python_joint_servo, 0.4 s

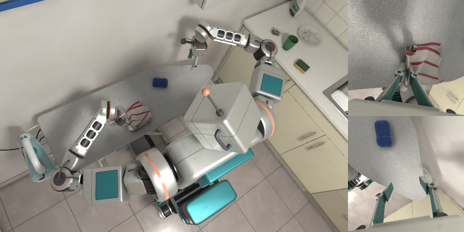R joints 108 43 -100 96 -114 110 -52, 561 -270 1028, 0 0 -100, 93 -38 0, 86. L joints 53 59 -52 127 -127 104 32, 424 232 917, 2 -33 -94, 5 -94 34, 5. Torso joints 288. Camera -42 426 2141, 28 -34 -90, -50 -85 17
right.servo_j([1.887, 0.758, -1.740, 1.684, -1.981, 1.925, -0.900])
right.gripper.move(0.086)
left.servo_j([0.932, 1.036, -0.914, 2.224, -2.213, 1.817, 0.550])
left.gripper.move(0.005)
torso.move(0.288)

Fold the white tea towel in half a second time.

left.servo_j([1.046, 1.030, -1.011, 2.231, -2.311, 1.964, 0.525])
left.gripper.move(0.058)
